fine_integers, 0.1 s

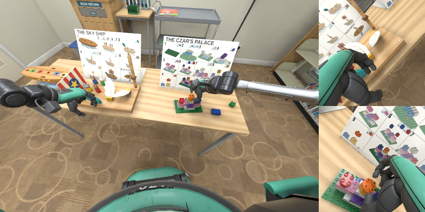R 493 -238 93, 2 14 -99, 100 -4 2, 23, tips 17 19 107, 17 70 108, 6 44 66, -10 41 58, -22 41 53. L 438 268 133, -1 0 -100, -86 51 1, 44, tips 15 -17 124, 24 -76 126, 6 -76 125, -10 -40 66, -21 -39 59. Base. Camera 139 -9 530, 57 -8 -81, -12 -99 2
49325,-23761,9315,-21984,-21094,-1764,2263,1670,1934,10669,1721,7011,10799,626,4383,6607,-1021,4123,5817,-2154,4109,5278,43767,26832,13307,15425,-27203,-55,4396,1506,-1715,12442,2388,-7601,12567,584,-7621,12495,-965,-4018,6600,-2107,-3941,5919,0,0,0

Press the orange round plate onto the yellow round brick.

49239,-23748,9982,-21976,-21093,-1765,2785,1570,1734,10669,1648,7590,10786,626,4383,7207,-1021,4023,6417,-2140,4012,5534,43760,26847,13307,15426,-27204,-55,4380,1500,-1639,12439,2391,-7594,12565,578,-7542,12487,-966,-4017,6607,-2082,-3945,5928,-5,11,1
